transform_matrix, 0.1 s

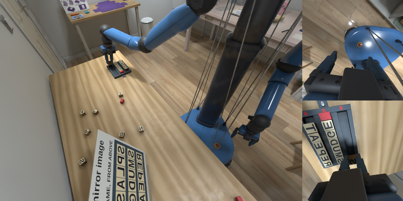R 72 -821 841, 16 -9 -98, 85 -50 19, 25. L 133 211 576, 0 0 -100, -8 -100 0, 94. Base. Camera 703 -89 1448, -54 -33 -77, -46 88 -6
right matrix: 0.505 0.847 0.164 0.072 0.863 -0.497 -0.092 -0.821 0.004 0.188 -0.982 0.841; gripper: 0.025
left matrix: 0.997 -0.082 -0.002 0.133 -0.082 -0.997 0.001 0.211 -0.002 -0.001 -1.000 0.576; gripper: 0.094
base: 0.000 0.000 0.000

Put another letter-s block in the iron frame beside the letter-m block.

right matrix: 0.505 0.847 0.164 0.073 0.863 -0.497 -0.091 -0.821 0.004 0.188 -0.982 0.838; gripper: 0.015
left matrix: 0.997 -0.082 -0.003 0.133 -0.082 -0.997 0.001 0.211 -0.003 -0.001 -1.000 0.576
